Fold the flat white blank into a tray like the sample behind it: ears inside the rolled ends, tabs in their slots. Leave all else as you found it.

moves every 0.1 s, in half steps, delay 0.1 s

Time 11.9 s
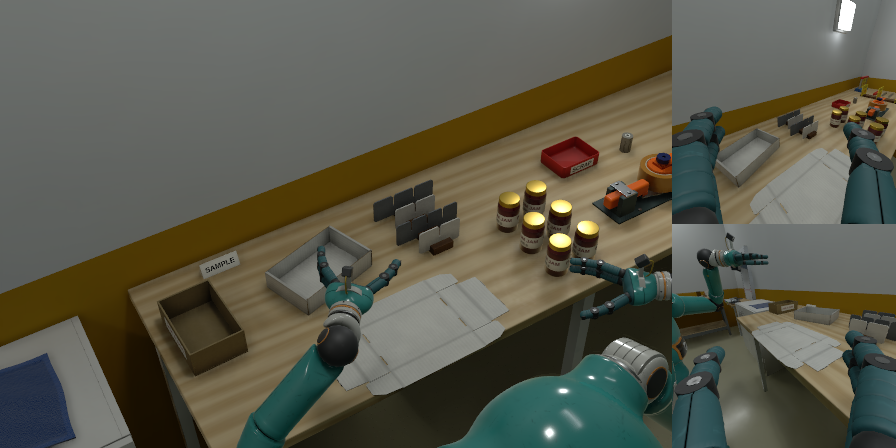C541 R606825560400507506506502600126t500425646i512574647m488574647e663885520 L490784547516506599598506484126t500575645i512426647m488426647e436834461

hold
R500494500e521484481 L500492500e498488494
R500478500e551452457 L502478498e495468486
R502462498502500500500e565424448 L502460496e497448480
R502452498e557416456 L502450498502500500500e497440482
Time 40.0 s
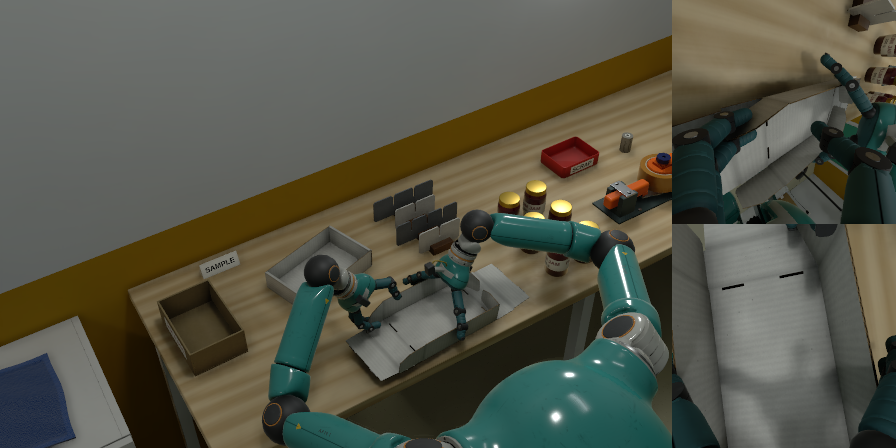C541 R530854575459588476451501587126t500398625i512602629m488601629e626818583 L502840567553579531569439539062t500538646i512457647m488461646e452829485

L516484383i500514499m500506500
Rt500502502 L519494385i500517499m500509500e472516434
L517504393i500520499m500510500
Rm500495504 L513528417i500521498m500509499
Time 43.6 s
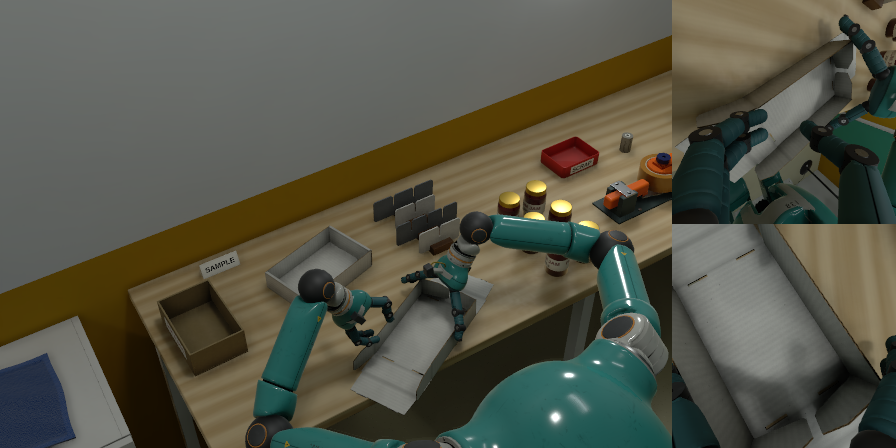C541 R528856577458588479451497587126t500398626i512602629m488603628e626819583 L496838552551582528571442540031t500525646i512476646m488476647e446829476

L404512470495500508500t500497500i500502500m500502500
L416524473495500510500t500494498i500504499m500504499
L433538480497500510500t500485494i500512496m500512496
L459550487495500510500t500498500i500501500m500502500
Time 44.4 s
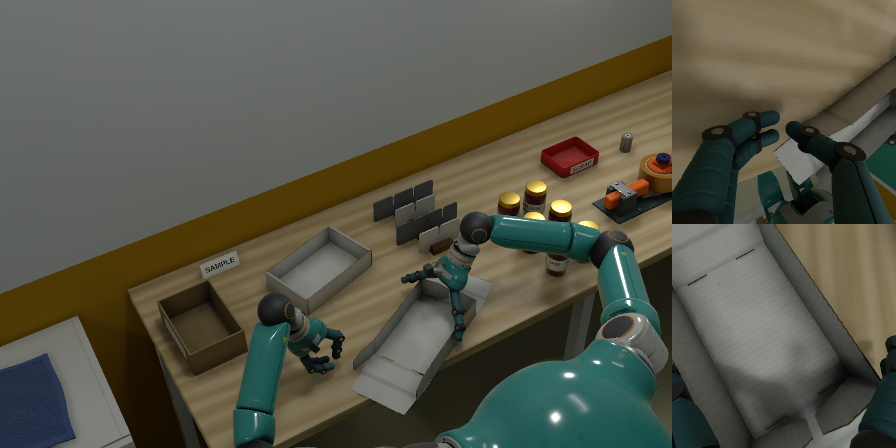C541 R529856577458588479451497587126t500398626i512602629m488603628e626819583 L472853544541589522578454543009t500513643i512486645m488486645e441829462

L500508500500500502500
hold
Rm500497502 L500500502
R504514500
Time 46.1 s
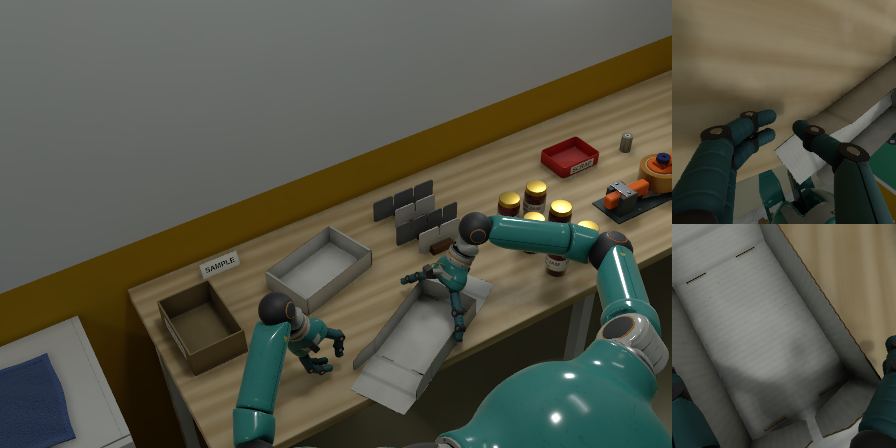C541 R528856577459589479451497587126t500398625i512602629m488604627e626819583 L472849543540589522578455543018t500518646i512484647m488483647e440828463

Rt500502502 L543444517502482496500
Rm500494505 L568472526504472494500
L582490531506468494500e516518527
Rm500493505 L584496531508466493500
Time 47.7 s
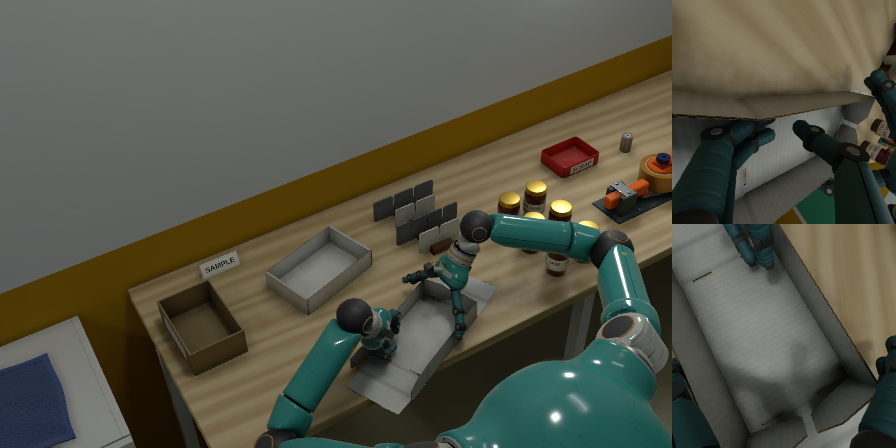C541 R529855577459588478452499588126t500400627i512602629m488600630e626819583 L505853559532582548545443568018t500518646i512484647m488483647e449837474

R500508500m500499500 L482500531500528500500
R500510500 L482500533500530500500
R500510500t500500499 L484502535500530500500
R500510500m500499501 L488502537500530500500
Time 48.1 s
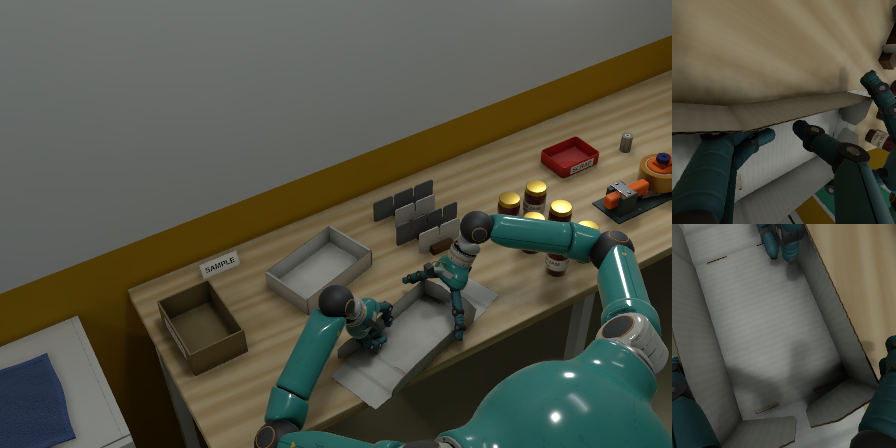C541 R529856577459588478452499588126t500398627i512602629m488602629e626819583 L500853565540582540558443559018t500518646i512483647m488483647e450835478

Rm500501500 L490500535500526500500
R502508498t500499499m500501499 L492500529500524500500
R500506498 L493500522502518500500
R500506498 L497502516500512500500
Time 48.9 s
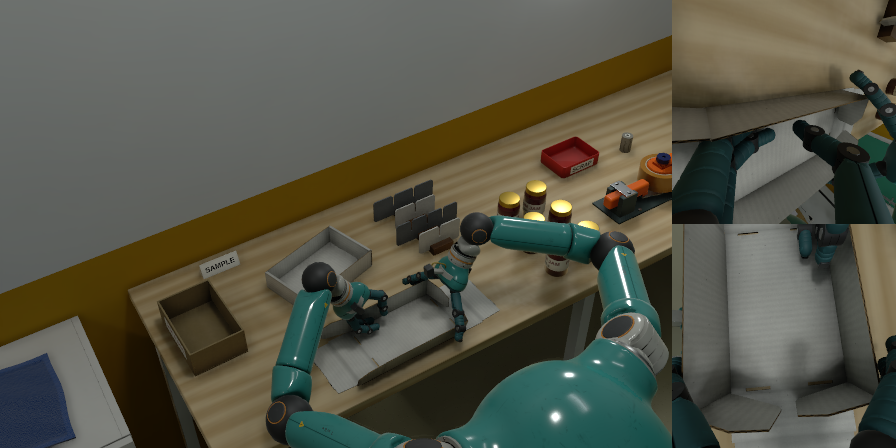C541 R529857577458588479452499588126t500398626i512602629m488601629e627820582 L498853574550582529571443542018t500518646i512483647m488483647e455830488

L509494483
Rm500502499
hold
Rm500501499 Li500501500
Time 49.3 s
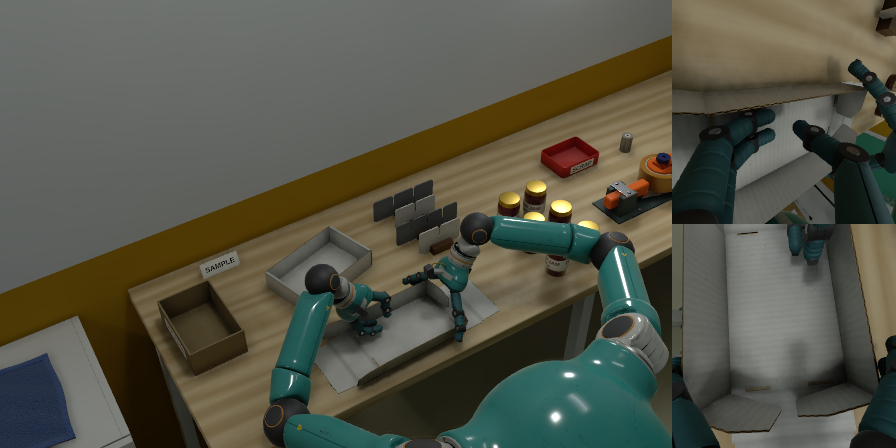C541 R529857577458588479452499588126t500398626i512602629m488604628e627820582 L500852571549582529571443542018t500518646i512483647m488483647e454831486

L500502500
Rm500498502 L500514500
Rm500499501 L502526498
R494506498t500499499 L502528498500498500500
R486506497496498500500m500497502 L500522498
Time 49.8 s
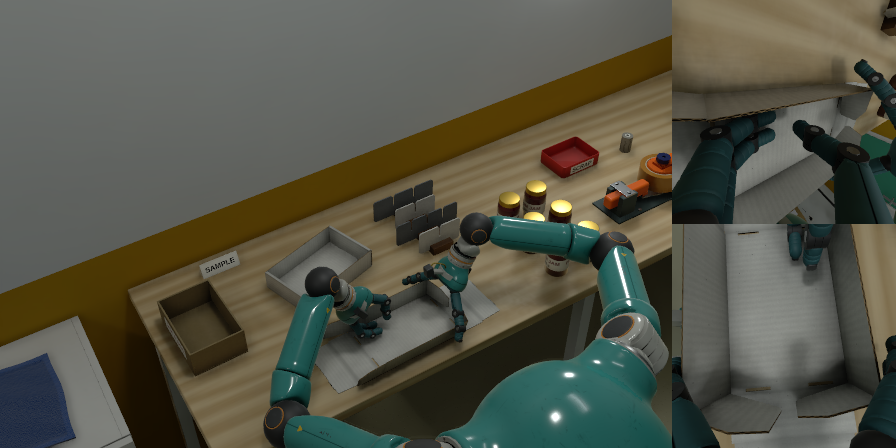C541 R529857577459588478452499588126t500398626i512602629m488604627e626820582 L500855571550582529570443542018t500518646i512483647m488483647e454832486

R478508497494496500500m500497502 Li500499500
R474510498494496498500 L500510500
R480518497 Li500496501m500496501
R488524497 L502508500i500495502
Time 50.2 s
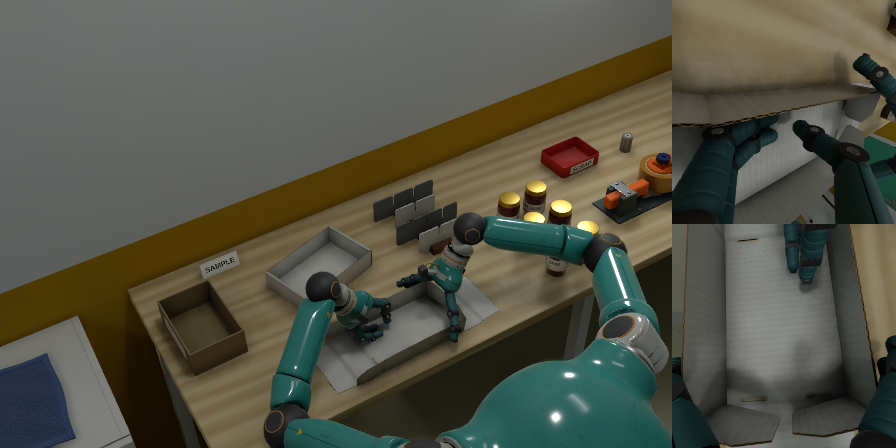C541 R525858576460588475450502587126t500398626i512602629m488600630e622821583 L500857571549582530570443542015t500518646i512486645m488486645e453833485

R496526496m500502499 Li500494502m500495502
R498528496 Li500494502m500494502
Rm500502499 Li500494502
Rt500499500 Li500493503
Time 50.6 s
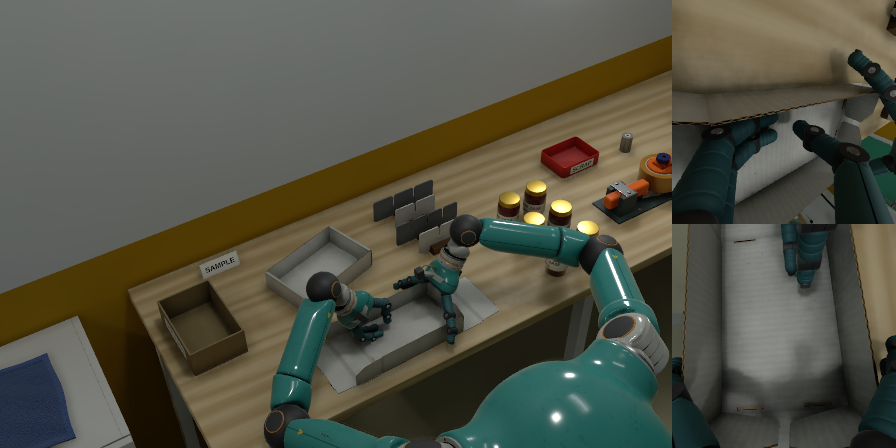C541 R524859576460588475450502587126t500398625i512602629m488603628e621822583 L500856571549582530570443542015t500518646i512486646m488485646e454833485

Rm500498502 Lm500493503
Li500492503
Rm500496504 L500504500t500504500i500488502m500489503
Rt500501501m500495504 L500472498500500498500t500512500i500478501m500479502
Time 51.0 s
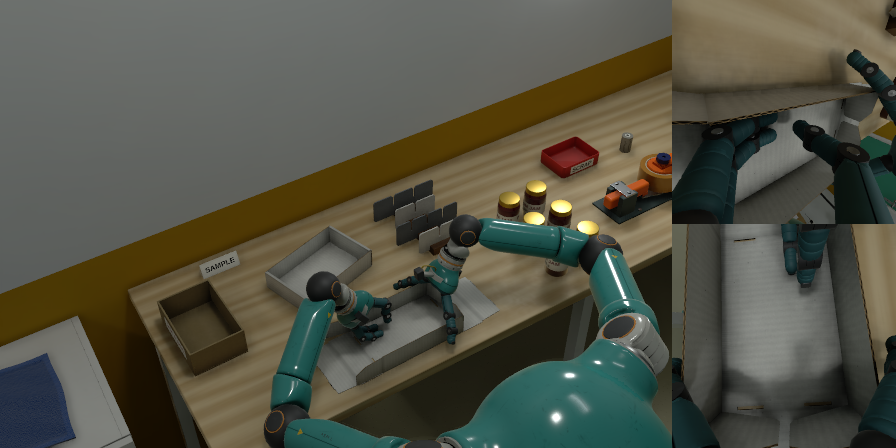C541 R524859576460588475450502587126t500396624i512602629m488605626e621822583 L500856571549582530570443542017t500518646i512485646m488485646e454833485

L498436496502500494500t500519500i500467500m500468500
Rt500502501m500494504 L490410499504500494500i500479499m500479499
L478414501502500494500i500495499m500494499
Rt500502501 L447440513i500505499m500504499
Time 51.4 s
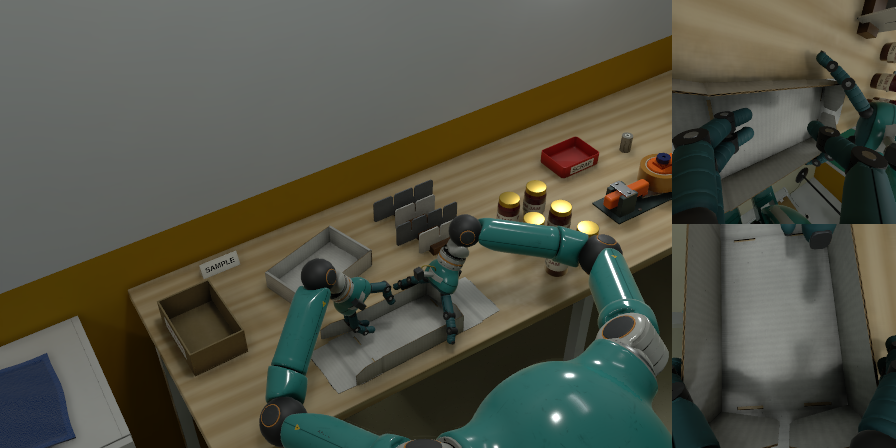C541 R524859576460588475450502587126t500397625i512602629m488600630e620822583 L499842570551580531569440541062t500536646i512457647m488457647e452828486

Rm500501500 L417468525
Rt500501501m500503499 L406490528
Rm500502499 L408504528502500500500
Rm500499501 L429530523502500500500m500501500
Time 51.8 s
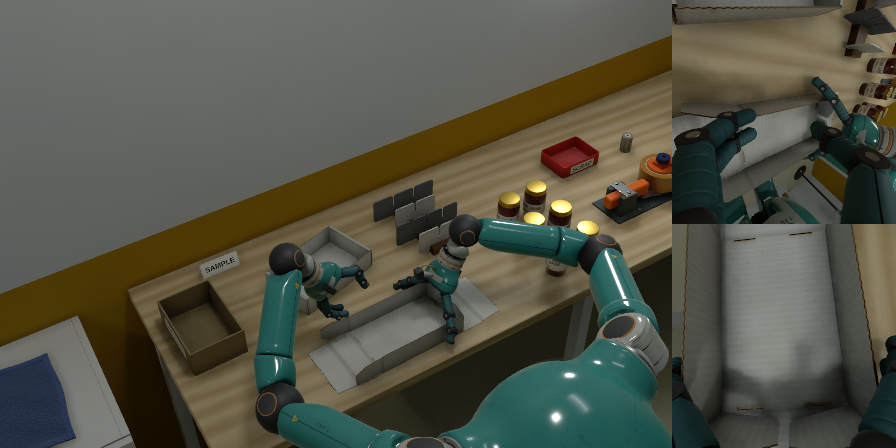C541 R524859576460588475450502587126t500398625i512602629m488604627e620822583 L482836574553579531568439541058t500538646i512462646m488462647e451820487

L455550513
L484558495e499534486
L503548478
L519528461
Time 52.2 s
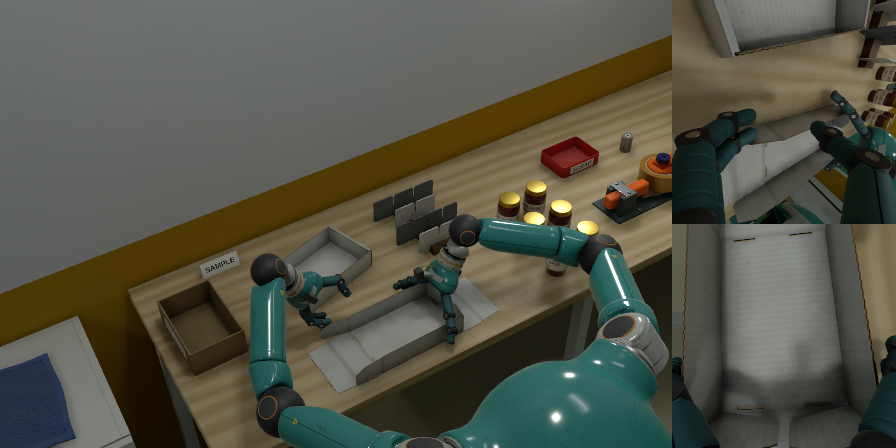C541 R524859576460588475450502587126t500398625i512602629m488603628e620822583 L475845575553579531568438540058t500538646i512463646m488463647e451822487

Rm500498502 L531510450
L541502451
L549502459
L557502480
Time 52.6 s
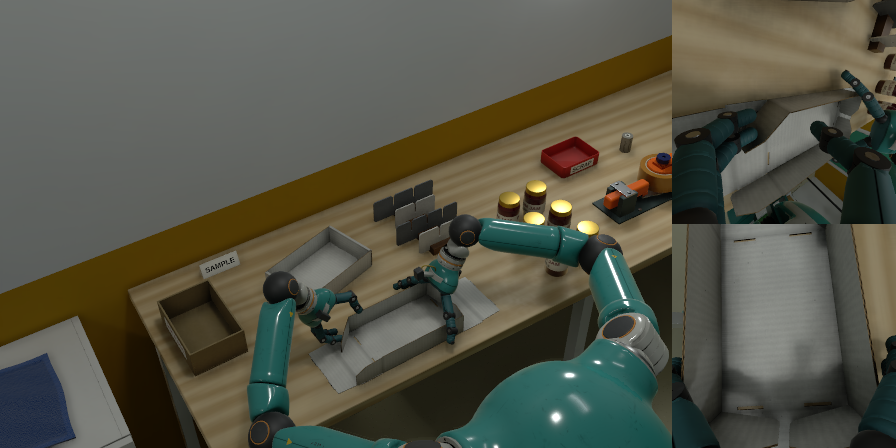C541 R524859576460588475450502587126t500398625i512602629m488603628e620822583 L482847565552579532568439540058t500538646i512463646m488463647e447829478

L562502500
Rm500497503 L560502524
Rm500496503 L553502539m500502500
L535502538
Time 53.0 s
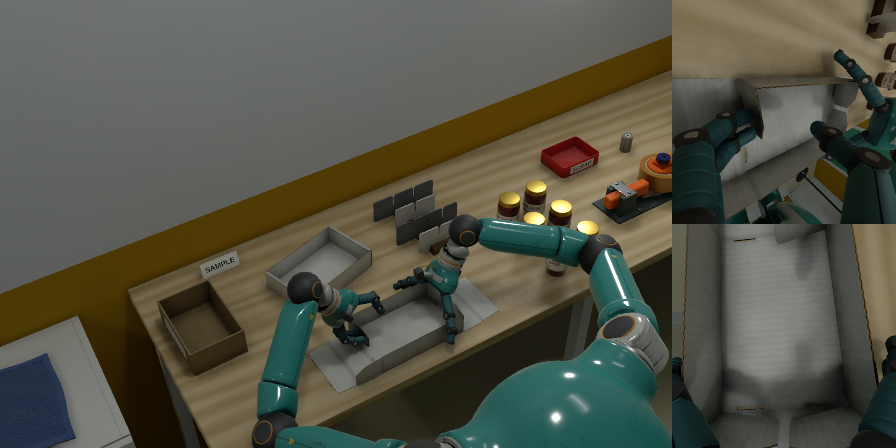C541 R524859576460588475450502587126t500398625i512602629m488604627e620822583 L495847566552579532568439540059t500538646i512461646m488462647e449831479

L514496525i500502501m500501500
L502468504i500502501
Rt500502502 L501438484
L503438454i500502500
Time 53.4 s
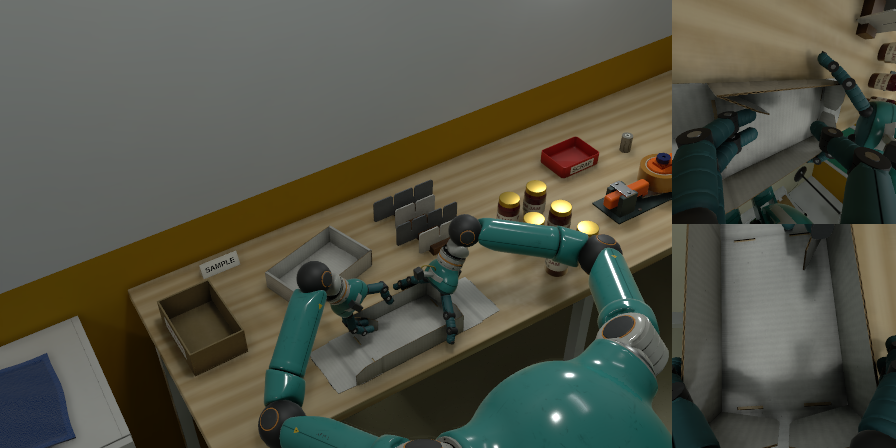C541 R524859576460588475450502587126t500398625i512602629m488600630e620822583 L498843569553579532568438540058t500538646i512462647m488463647e451829484

Rm500500501 L507458427e473498460
Rm500501500 L508480407i500500499e470512442
L507496399
Rm500497503 L507504399i500499500
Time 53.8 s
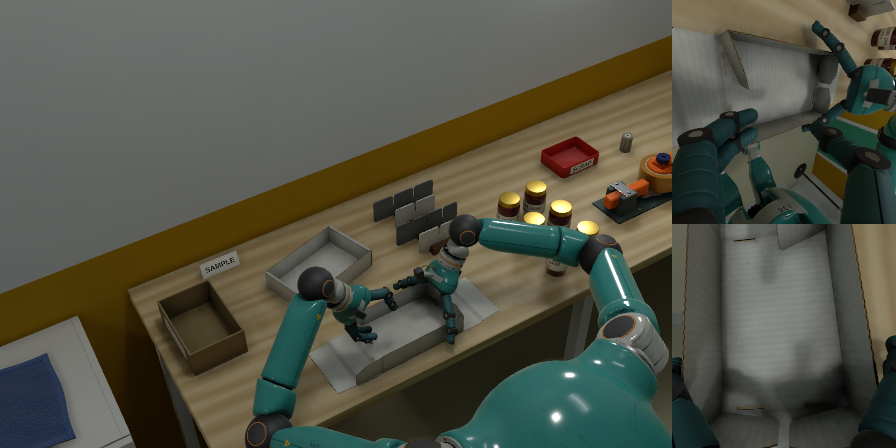C541 R524859576460588475450502587126t500398625i512602629m488605627e620821583 L500834552552579532568439540057t500538646i512464647m488463647e446827476

Rm500496504 L508508403
Rm500495504 L505526422
Rm500494505 L500546446
Rm500494505 L493558478
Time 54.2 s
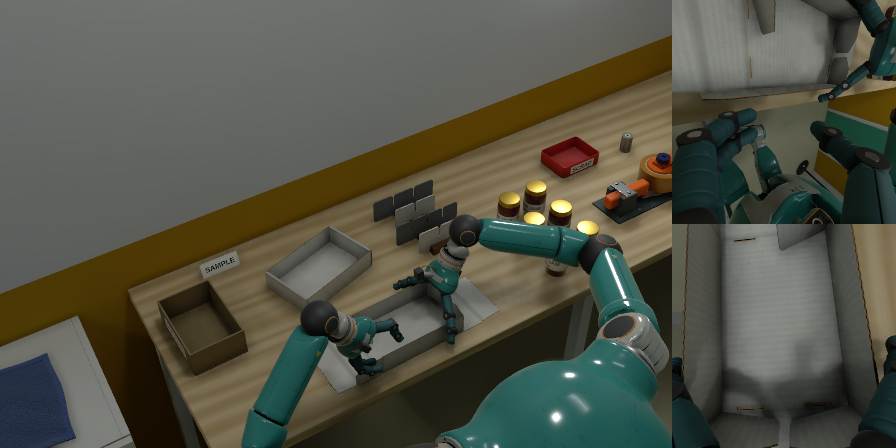C541 R524859576460588475450502587126t500398625i512602629m488604628e621821583 L502838533552579532568438540058t500538646i512463647m488463647e440830460

L484556507
L474538534
L467514552
L474504564
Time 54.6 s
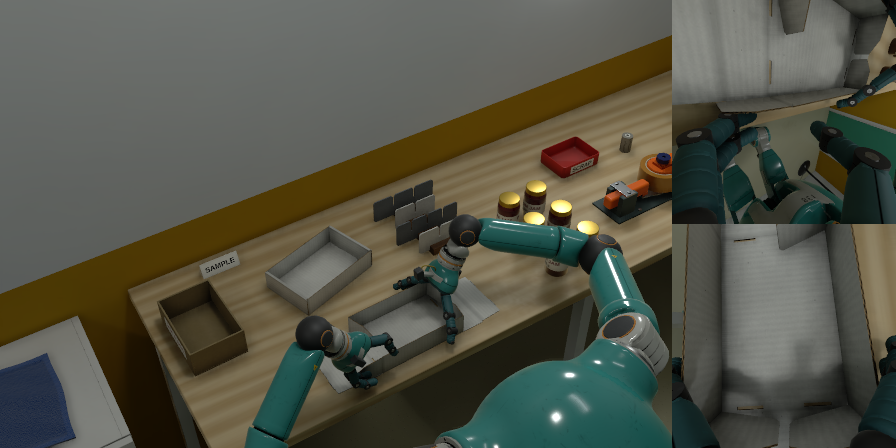C541 R524859576460588475450502587126t500398625i512602629m488602629e620821583 L498847536553579532568438540058t500538646i512463647m488463647e441836455

L484502569
Rt500503502 L506500566
Rm500497502 L528500558
L547502545
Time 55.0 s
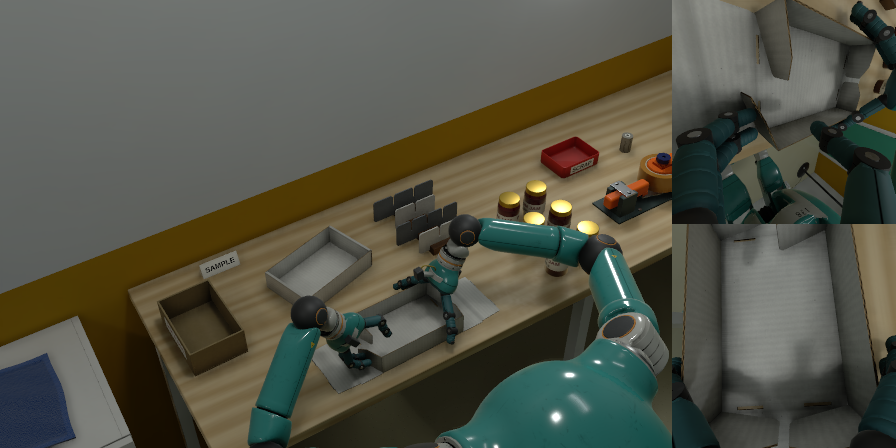C541 R524859576460588475450502587126t500398625i512602629m488602629e620821583 L497847549553579531568438541058t500538646i512462647m488463647e444835466

Rt500502502 L554502531
Rm500500501 L553502519i500506500
Rm500501500 L530498506i500502500m500505500
Rt500502502 L506474504
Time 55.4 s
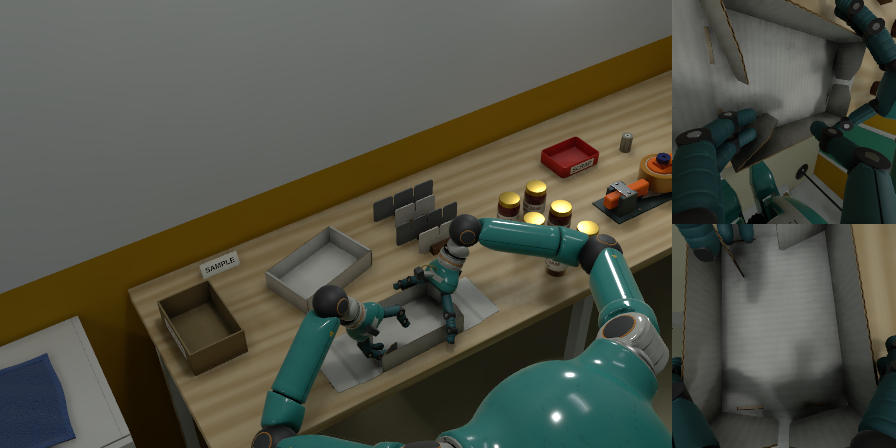C541 R524859576460588475450502587126t500398625i512602629m488602629e620821583 L507847554552579532568439541058t500538646i512463647m488462647e448835475

Rm500498502 L493452509
L487442511
L489450509m500501500
Rm500497503 L492470505m500499500
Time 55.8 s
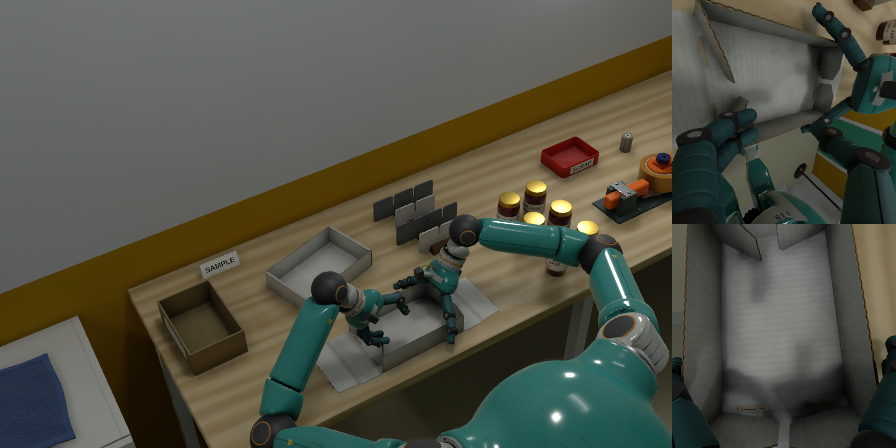C541 R524859576460588475450502587126t500398625i512602629m488604628e621821583 L506837556553579532568438540057t500538646i512463647m488464647e448830478

hold
Rm500496503
Rm500495504
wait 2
L496502504
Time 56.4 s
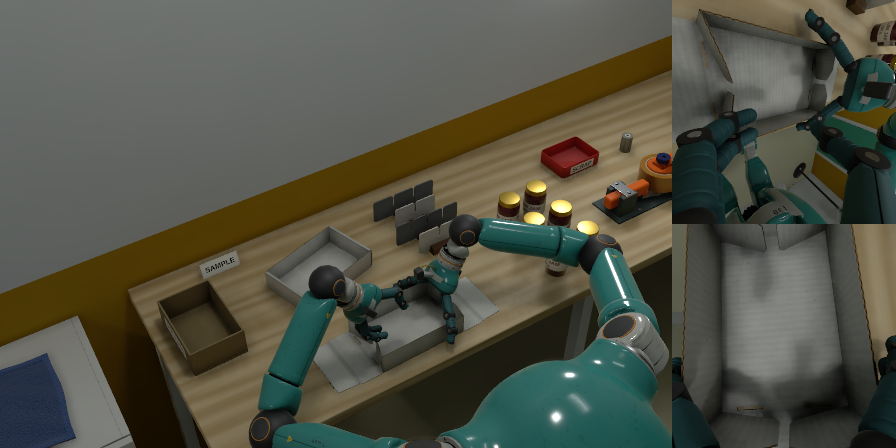C541 R524859576460588475450502587126t500398625i512602629m488601629e620821583 L505835556553579532568438540057t500538646i512463647m488463647e448828479

hold
hold
hold
R498518498t500502503m500499501 L469506492498500502500t500491500i500509500m500508500
R500510498 L439510480496500504500t500488500i500512500m500512500e482500469
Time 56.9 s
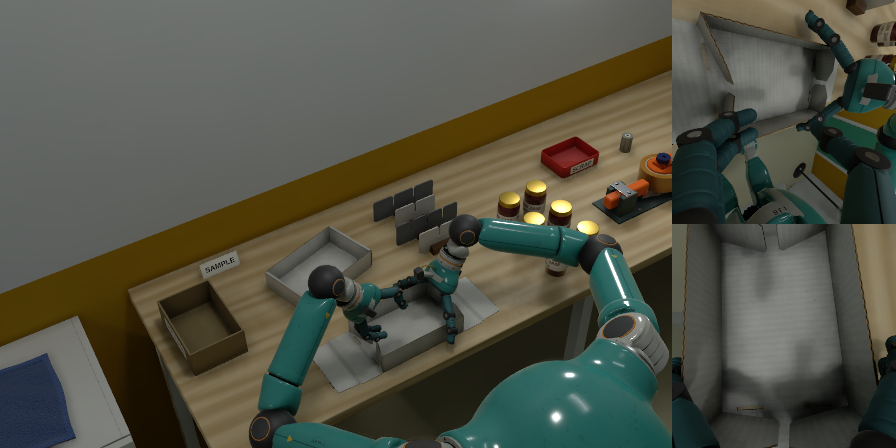C541 R524859576460588475450502587126t500398625i512602629m488601629e620821583 L505835556553579532568438540057t500538646i512463647m488463647e448828479

R500500500 L414512470494500506500t500488500i500512500m500512500e475498456
R502494500m500499501 L406512466495500508500t500487500i500513500m500512500
R502494500t500504503 L403514464495500508500t500495499i500503499m500503499
Rm500500501 L405518464495500508500t500486495i500511497m500511497
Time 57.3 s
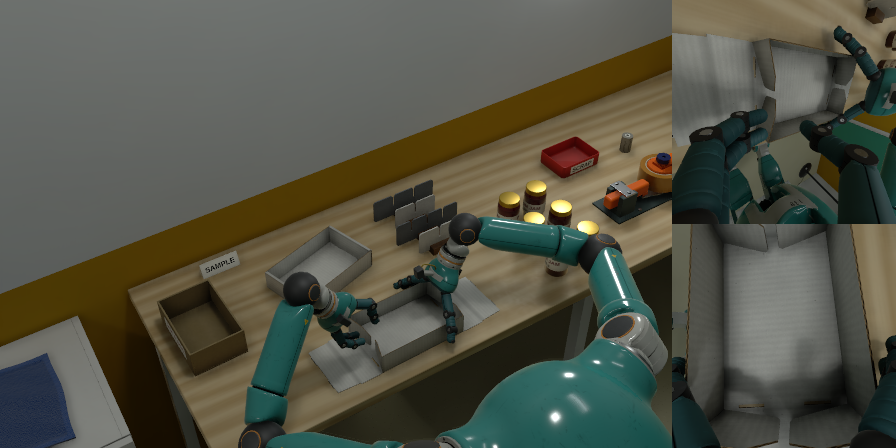C541 R524858576461588474450503587126t500398627i512602629m488602629e621821583 L489837550549582529570443542031t500524646i512476647m488476647e443827470

Rt500501500 L420530469495500508500t500498500i500502500m500503500
L438542476495500510500t500489496i500509498m500509498
Rt500499499m500499501 L461554485493500510500t500503502i500500501m500500501
Rt500499499m500498501 L479556491495500508500t500494499i500505499m500505499
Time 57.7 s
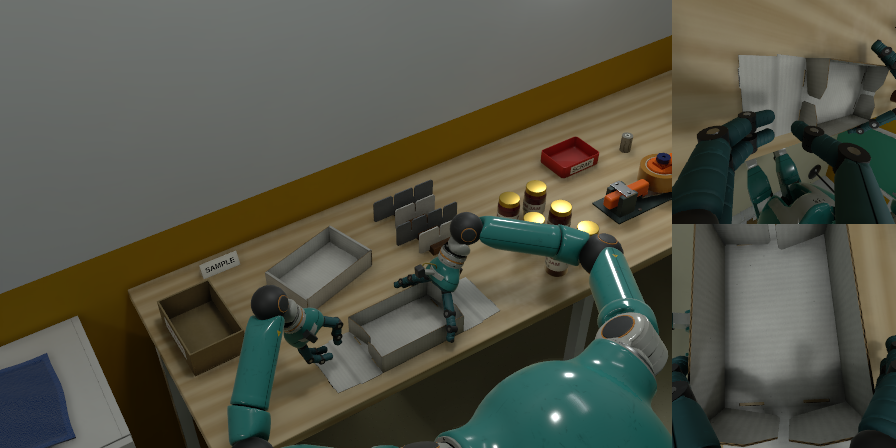C541 R524857576460588474450503587126t500400628i512602629m488603628e621821583 L471843543544586526574449545015t500515644i512483646m488483646e439826461

Rt500499499 L492550495496500506500t500487494i500511496m500511496
Rt500499499 L496540496496500504500t500504501i500499501m500498501
Rt500499499 L498522498t500509503i500495502
Rm500500499 L500508500m500493503
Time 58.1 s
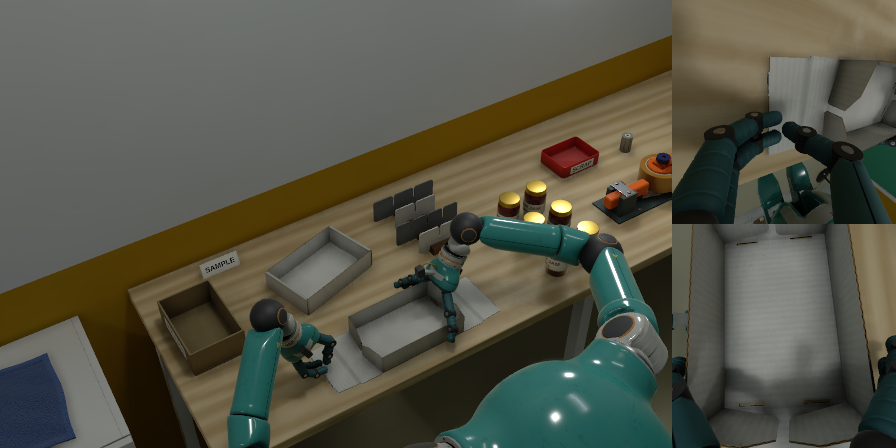C541 R524858576460588474450503587126t500399626i512602629m488601629e621821583 L468854542540589523576454546000t500507641i512490644m488490644e439829458

hold
hold
Rm500503498
Rm500504497
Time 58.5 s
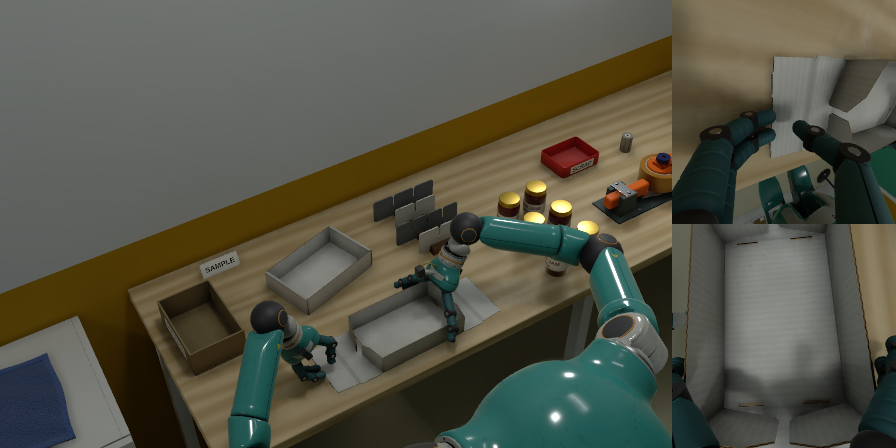C541 R524858576460588474450503587126t500398625i512602629m488601630e621821583 L468855542539589523576455546018t500518645i512483646m488484646e439829458

Rm500504497
R502498498m500503498 L502498498
Rm500502498
hold
hold
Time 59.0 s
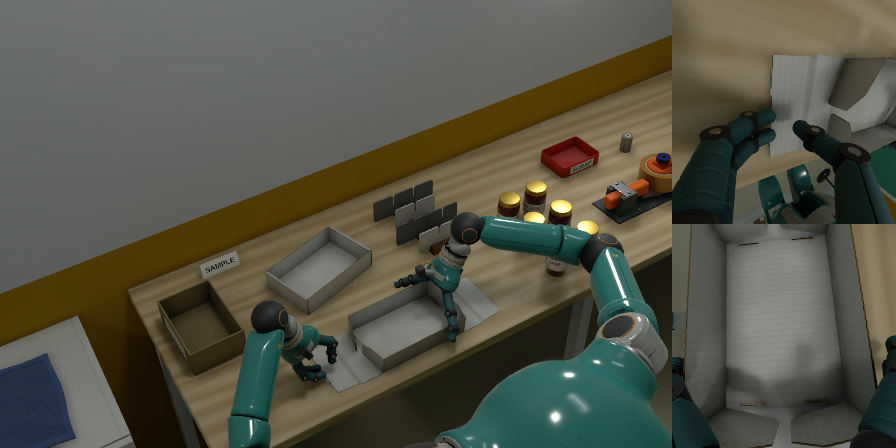C541 R525857576460588474450503587126t500398625i512602629m488603628e621821583 L468854541539589523576455546018t500518645i512483646m488483646e439829458

R500504500
R500518500
R500532500
R500538500
R502538500
